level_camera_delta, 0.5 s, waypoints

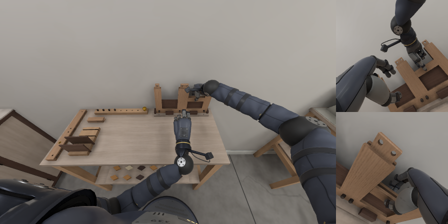R 175 468 565, 0 98 20, -5 -20 98, 19, tips 15 29 125, 23 63 126, 6 62 125, -10 43 56, -22 42 51. L 83 445 367, 3 48 88, -3 88 -48, 44, tips 15 -17 125, 24 -76 126, 6 -76 125, -10 -40 66, -21 -40 59. Base. Head 12 47. Camera 617, 0 73 68, 100 0 0

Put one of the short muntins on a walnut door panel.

R500475487500500500517t500492500i500509500m500510500r500498502l500499503 L610516470506556513501t500500500i500499500m500500500r500500500l500500500 E501500
